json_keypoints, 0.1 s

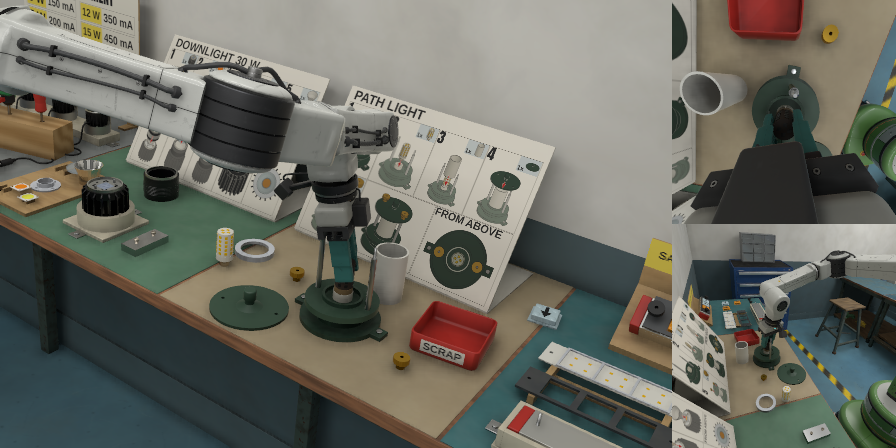R 732 -371 943, 5 -22 -97, -98 -22 0, 27. Camera -275 -771 1552, 83 35 -44, 43 -90 10
{"arm": {"points": [725.4, -344.5, 1060.3, 754.3, -365.9, 943.4, 708.8, -376.1, 943.3]}}

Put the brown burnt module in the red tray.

{"arm": {"points": [725.5, -344.6, 1064.8, 741.5, -368.9, 948.0, 722.0, -373.3, 947.9]}}
